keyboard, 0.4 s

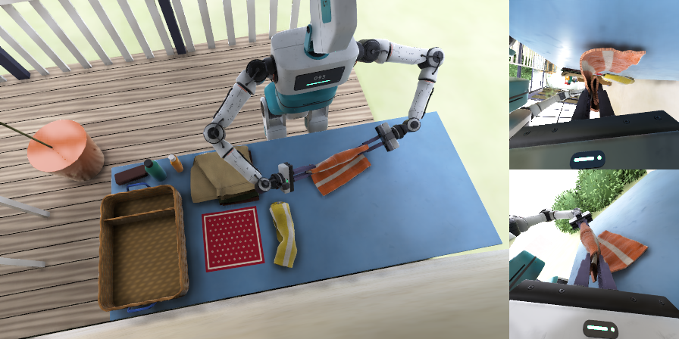R 232 1209 483, 89 25 39, 9 73 -68, 16. L 456 1210 575, -89 26 -36, 43 28 -86, 16. Base. Camera 1296, -3 93 37, 100 3 0

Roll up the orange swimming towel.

R> d1 r5 s6 i5 e3 x3 L> d3 r5 s8 i1 j2 x2
